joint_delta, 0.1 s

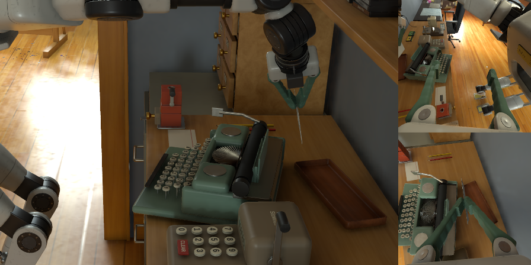R joints 143 39 -116 51 -58 49 -148, 787 -375 239, 25 56 -79, 97 -14 21, 0. L joints 116 31 -42 121 -69 27 -93, 424 -13 408, -22 -84 -50, -96 28 -5, 124. Torso joints 328. Camera 462 -1666 750, 8 91 -41, 100 -7 3

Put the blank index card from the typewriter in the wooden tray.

R453470515456586488466500 L500500500499500500499500
